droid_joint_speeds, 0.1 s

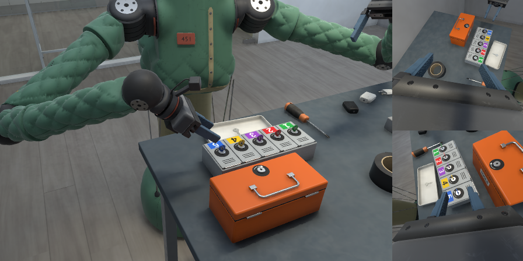R joints 58 47 -47 118 -76 72 -29, 666 -81 140, -5 76 -65, 100 4 -3, 46. L joints 45 65 -6 125 -78 84 -21, 621 356 332, 45 -62 -65, -88 -41 -23, 110. Torso joints 513. Camera 1327 -270 606, -81 18 -56, 22 98 1

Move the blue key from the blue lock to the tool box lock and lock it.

[0.03, -0.11, -0.07, -0.10, 0.09, 0.23, -0.39, 0.58, 0.00, 0.00, 0.00, 0.00, 0.00, 0.00, 0.00, 0.00, 0.000]
